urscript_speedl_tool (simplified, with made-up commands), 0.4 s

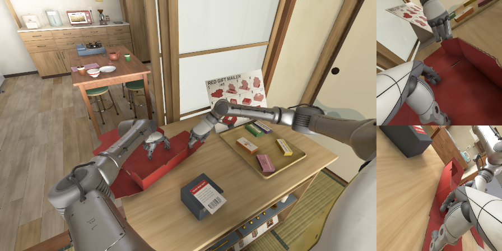R 52 637 681, -19 97 17, -78 -5 -62, 31, tips 14 18 124, 16 84 125, 6 47 80, -11 43 71. L -137 649 632, 0 100 2, -67 1 -74, 84, tips 10 -1 134, 25 -101 136, 7 -100 135, -11 -44 71. Base. Camera 667, 1 60 80, 100 -1 0

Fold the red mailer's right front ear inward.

right: speedl(in_tool([-0.006, 0.075, -0.018, 0.17, 0.31, 1.11]), a=5)
right: rq_move(179)
right: set_thumb([0.000, 0.000, 0.000])
right: set_index([0.000, 0.000, 0.000])
right: set_middle([0.000, 0.000, 0.000])
right: set_ring([0.000, 0.000, 0.000])
left: speedl(in_tool([0.000, 0.000, 0.000, 0.00, 0.00, 0.00]), a=5)
left: rq_move(47)
left: set_thumb([0.000, 0.000, 0.000])
left: set_index([0.000, 0.000, 0.000])
left: set_middle([0.000, -0.002, 0.000])
left: set_ring([0.000, 0.000, 0.000])
set_base([0.000, 0.000, 0.000])
